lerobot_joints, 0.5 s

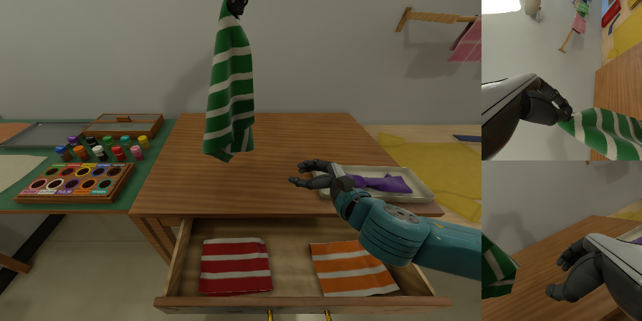R joints 57 61 -69 143 -1 -71 149, 497 -150 973, 56 69 -45, 78 -63 0, 38, tips 15 20 124, 21 73 125, 4 73 125. L joints 148 18 -104 73 108 -51 4, 601 12 1300, 47 -1 -88, -57 76 -31, 0, tips 15 -46 124, 23 -52 126, 3 -44 124. Torso joints 245. Base. Head 0 42. Camera 177 0 1306, 74 0 -67, 0 -100 0
{"right_j1.pos": 57.4, "right_j2.pos": 60.6, "right_j3.pos": -68.8, "right_j4.pos": 143.2, "right_j5.pos": -1.0, "right_j6.pos": -70.6, "right_j7.pos": 148.9, "right_grip.pos": 40, "right_thumb_x.pos": 15.3, "right_thumb_y.pos": 19.7, "right_thumb_z.pos": 124.2, "right_index_x.pos": 21.3, "right_index_y.pos": 73.2, "right_index_z.pos": 125.0, "right_middle_x.pos": 4.1, "right_middle_y.pos": 73.3, "right_middle_z.pos": 125.2, "left_j1.pos": 147.5, "left_j2.pos": 17.8, "left_j3.pos": -104.1, "left_j4.pos": 72.7, "left_j5.pos": 107.9, "left_j6.pos": -50.8, "left_j7.pos": 3.8, "left_grip.pos": 0, "left_thumb_x.pos": 15.5, "left_thumb_y.pos": -45.7, "left_thumb_z.pos": 124.0, "left_index_x.pos": 22.8, "left_index_y.pos": -51.6, "left_index_z.pos": 125.6, "left_middle_x.pos": 3.0, "left_middle_y.pos": -44.2, "left_middle_z.pos": 124.3, "t1.pos": 245.2, "forward.pos": 0.0, "left.pos": 0.0, "turn_left.pos": 0.0, "pan.pos": 0.1, "tilt.pos": 42.1}

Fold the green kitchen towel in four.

{"right_j1.pos": 57.4, "right_j2.pos": 60.6, "right_j3.pos": -68.8, "right_j4.pos": 143.2, "right_j5.pos": -1.0, "right_j6.pos": -70.6, "right_j7.pos": 148.9, "right_grip.pos": 40, "right_thumb_x.pos": 14.7, "right_thumb_y.pos": 19.7, "right_thumb_z.pos": 124.4, "right_index_x.pos": 21.1, "right_index_y.pos": 73.2, "right_index_z.pos": 124.9, "right_middle_x.pos": 4.1, "right_middle_y.pos": 73.2, "right_middle_z.pos": 125.3, "left_j1.pos": 147.5, "left_j2.pos": 17.8, "left_j3.pos": -104.1, "left_j4.pos": 72.7, "left_j5.pos": 107.9, "left_j6.pos": -50.8, "left_j7.pos": 3.8, "left_grip.pos": 0, "left_thumb_x.pos": 18.7, "left_thumb_y.pos": -73.8, "left_thumb_z.pos": 109.6, "left_index_x.pos": 19.3, "left_index_y.pos": -31.1, "left_index_z.pos": 115.6, "left_middle_x.pos": 5.5, "left_middle_y.pos": -36.6, "left_middle_z.pos": 119.4, "t1.pos": 245.2, "forward.pos": 0.0, "left.pos": 0.0, "turn_left.pos": 0.0, "pan.pos": 0.1, "tilt.pos": 42.1}
